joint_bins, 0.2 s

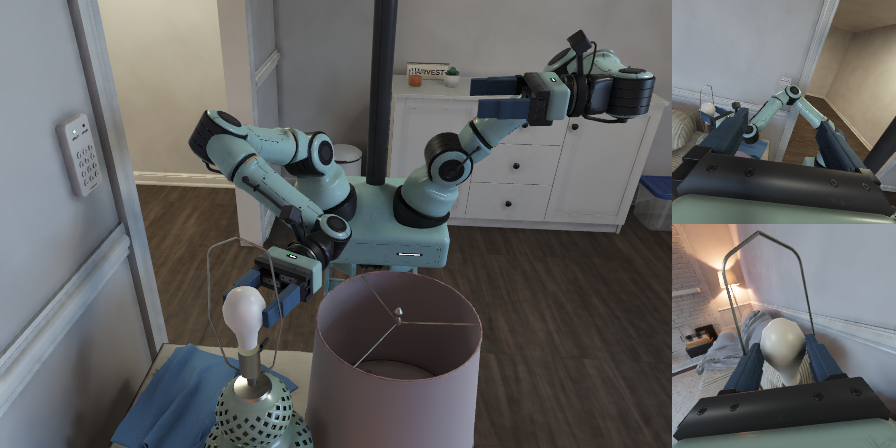R joints 24 49 52 107 21 -89 116, 577 -182 1053, 90 -43 0, -43 -90 0, 59. L joints -87 -25 -75 92 40 84 96, 301 155 1287, -4 -100 -7, -100 4 6, 94. Torso joints 316. Camera 1123 -27 1511, -86 -5 -50, -7 100 1

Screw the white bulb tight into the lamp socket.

130 126 129 132 129 129 128 176 128 128 128 128 128 128 128 255 128
